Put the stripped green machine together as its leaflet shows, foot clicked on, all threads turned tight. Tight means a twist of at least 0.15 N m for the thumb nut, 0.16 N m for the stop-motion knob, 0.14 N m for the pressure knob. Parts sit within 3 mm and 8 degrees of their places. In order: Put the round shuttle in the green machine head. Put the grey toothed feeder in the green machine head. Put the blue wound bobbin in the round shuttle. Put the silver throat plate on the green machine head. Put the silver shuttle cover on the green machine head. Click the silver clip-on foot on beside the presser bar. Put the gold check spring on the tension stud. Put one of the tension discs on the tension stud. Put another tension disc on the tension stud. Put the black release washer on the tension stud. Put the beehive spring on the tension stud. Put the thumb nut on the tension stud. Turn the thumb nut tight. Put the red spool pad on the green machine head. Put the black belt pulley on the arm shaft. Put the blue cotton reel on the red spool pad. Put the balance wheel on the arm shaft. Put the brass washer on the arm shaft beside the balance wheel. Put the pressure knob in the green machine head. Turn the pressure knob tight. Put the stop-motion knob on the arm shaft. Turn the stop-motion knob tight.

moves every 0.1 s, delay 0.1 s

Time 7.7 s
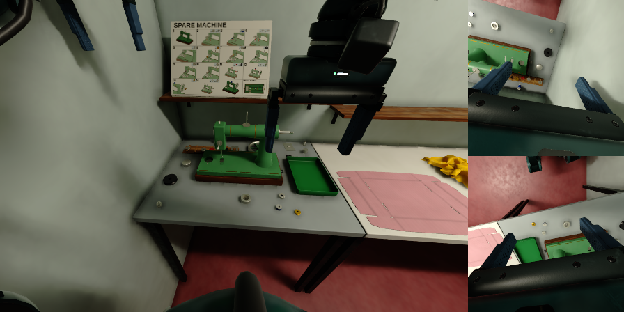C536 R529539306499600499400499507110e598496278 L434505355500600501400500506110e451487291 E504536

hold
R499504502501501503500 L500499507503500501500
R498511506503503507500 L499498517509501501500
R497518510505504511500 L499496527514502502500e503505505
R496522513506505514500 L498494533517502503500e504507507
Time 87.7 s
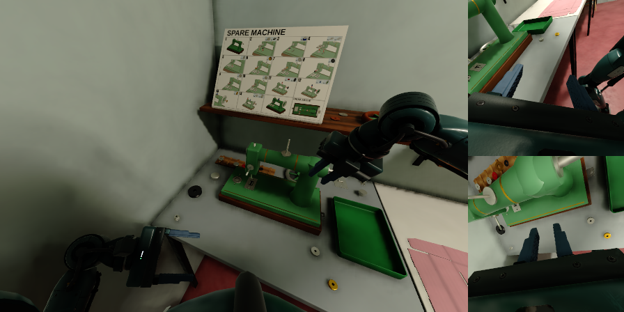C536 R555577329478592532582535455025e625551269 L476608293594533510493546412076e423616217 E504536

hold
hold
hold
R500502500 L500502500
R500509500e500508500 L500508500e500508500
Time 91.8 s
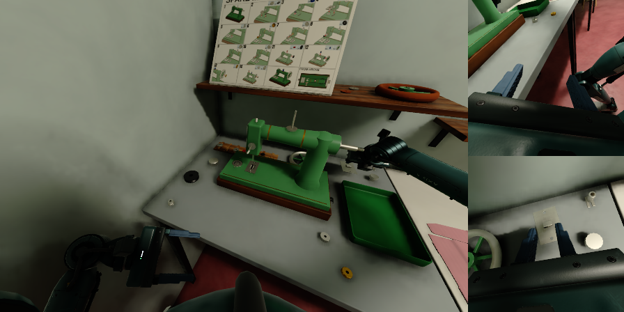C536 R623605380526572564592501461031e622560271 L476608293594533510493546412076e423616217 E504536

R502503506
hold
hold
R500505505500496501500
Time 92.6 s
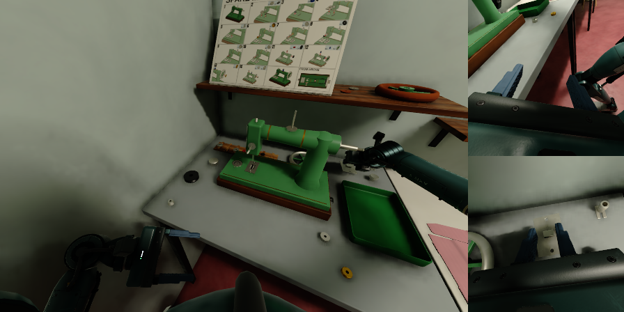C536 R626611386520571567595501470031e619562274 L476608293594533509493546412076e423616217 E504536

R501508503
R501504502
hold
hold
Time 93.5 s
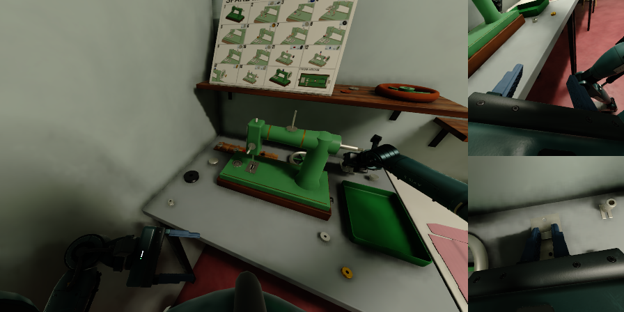C536 R626614387520571567595501470019e618564276 L476608293594533509493546412076e423616217 E504536

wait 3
R498487495501501500500
R495474489502502501500
R491464479505505504500
R487463470507508507500
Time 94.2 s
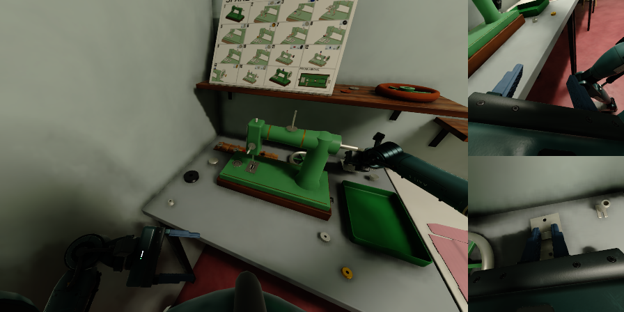C536 R625608385521570568595502468019e620562273 L476608293594533509493546412076e423616217 E504536

R484462465508509508500
R482462465508509507500
R480461468507508507500
R479459471506507507500
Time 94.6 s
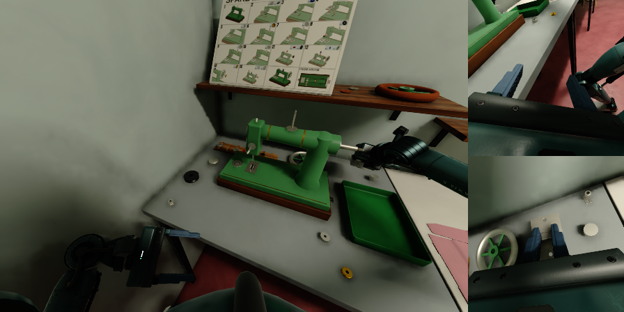C536 R620595373522565572590514459019e628558260 L476608293594533509493546412076e423616217 E504536

R479456476505506507500e507484486
R478454480504505506500
R475454484504503505500
R471456487503501504500
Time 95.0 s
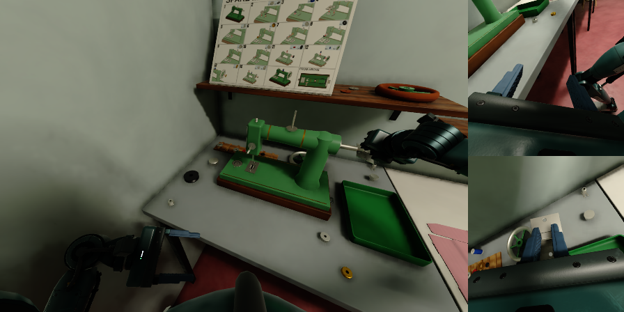C536 R610574361524561576583527452019e631552253 L476608293594533509493546412076e423616217 E504536

R467457489502500504500
R464460490502499504500
R459462492502498504500
R457466495502497503500
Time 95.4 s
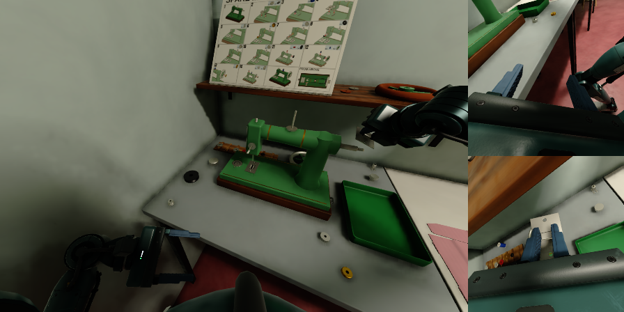C536 R596556356520560578581534453019e630549258 L476608293594533509493546412076e423616217 E504536

R454470498501496502500
R452472501501496502500e481488536
R450475504501495501500
R450478507501495501500
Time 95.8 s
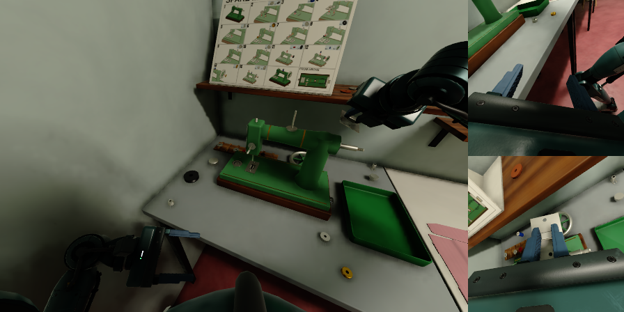C536 R577543354514559580582538457019e623546272 L476608293594533509493546412076e423616217 E504536

R449482510500495501500
R449484512500495500500
R448488514500495499500
R448491515500495499500
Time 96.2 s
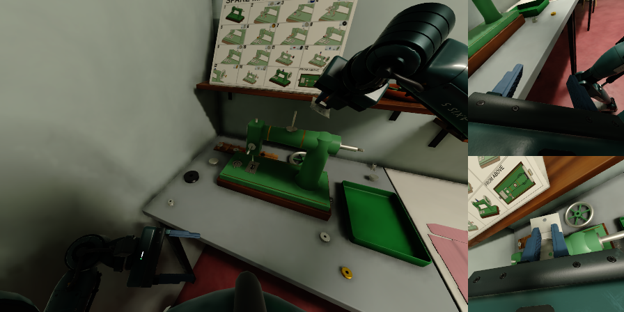C536 R558536357509559580584539463019e611540288 L476609293594533509493546412076e423616217 E504536

R448496515500496499500
R448500514499496499500
R448505513499496498500
R447510513499497497500e459491517
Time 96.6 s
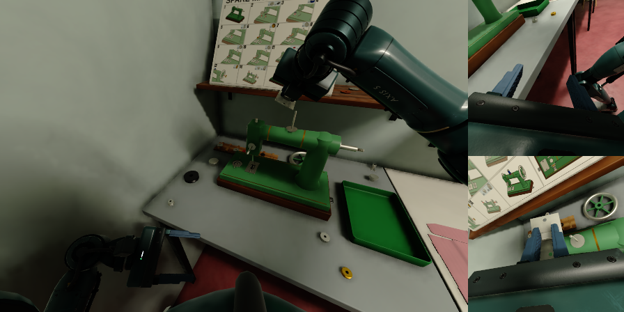C536 R536533363505559580587537468019e594536299 L476609293594533510493546412076e423616217 E504536

R449515512498497497500e460494514
R452521510497498496500e458501513
R456529509497498496500e459505511
R461536508497499495500
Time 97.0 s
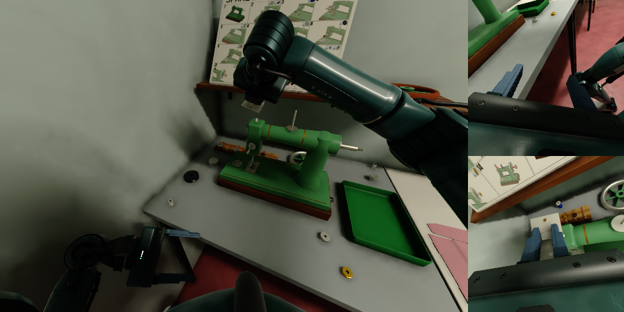C536 R512539369504562578590531471019e576534306 L476608293594533509493546412076e423616217 E504536

R470543506496500494500
R478548504496500494500
R487552502495501494500
R495553502495502493500
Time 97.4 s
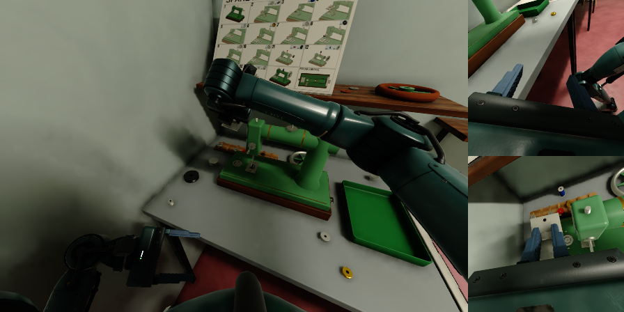C536 R498556371509566575593521470019e563539309 L476608293594533509493546412076e423616217 E504536

R501555502495502493500
R505554502495502493500
R510550504495503493500
R512543506495503493500
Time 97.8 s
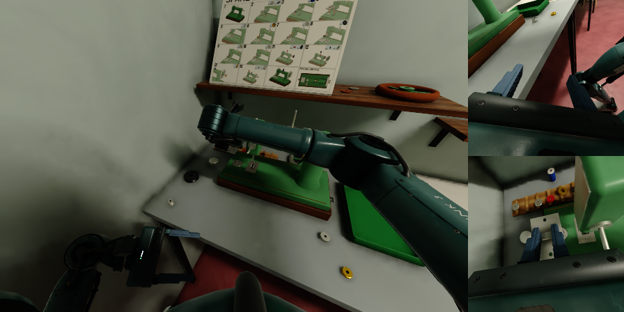C536 R498579372519569570593509466019e558548309 L476608293594533510493546412076e423616217 E504536

R511533508497502495500
R509523510498501498500
R505513507499501499500
hold
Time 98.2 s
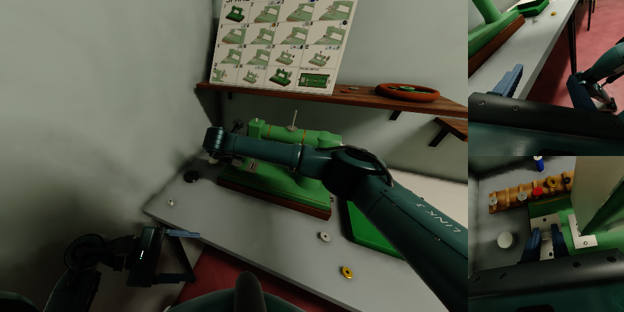C536 R502594376526571565593501462019e556554308 L476608293594533509493546412076e423616217 E504536

hold
hold
R501499500
hold
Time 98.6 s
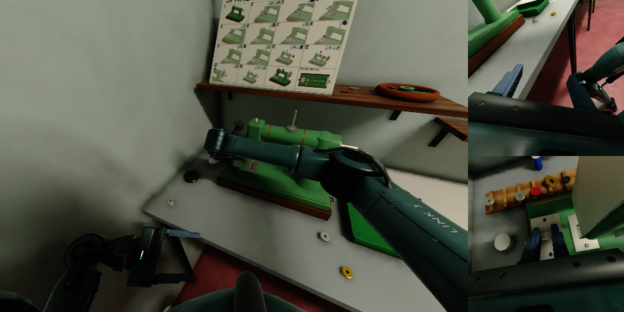C536 R503595376527571565592500462019e556555308 L476608293594533509493546412076e423616217 E504536

R500501500501500501500
R499503500
R500505500
R500505500
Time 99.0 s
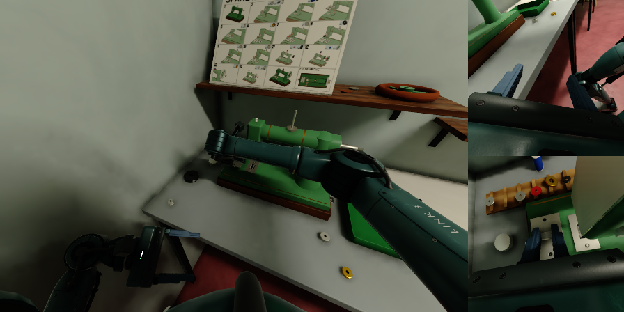C536 R503596376526571566592501462019e556555308 L476608293594533509493546412076e423616217 E504536

R500505500
R500505500
R500505500
R500504500
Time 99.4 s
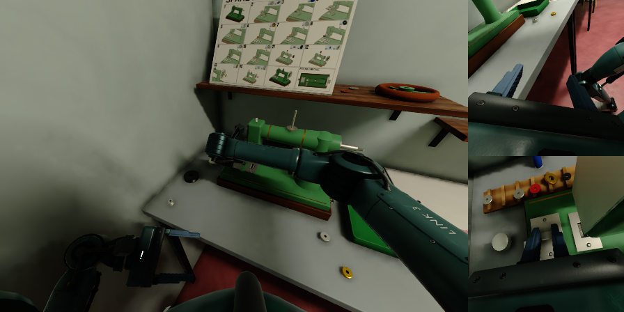C536 R503598376526571565592501462019e556556308 L476608293594533509493546412076e423616217 E504536

hold
R499501500
hold
R500500500
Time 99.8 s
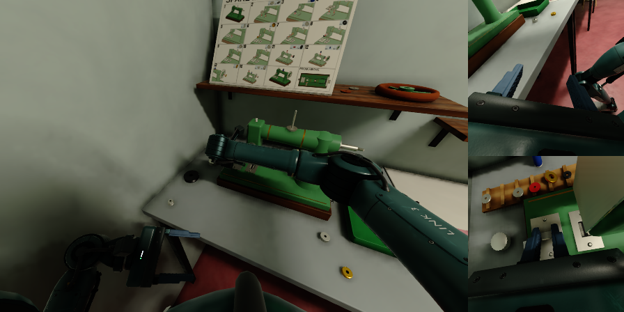C536 R503599376526571565592501462019e556557308 L476608293594533509493546412076e423616217 E504536

R500500500500500501510
R500500500500500501507
hold
hold
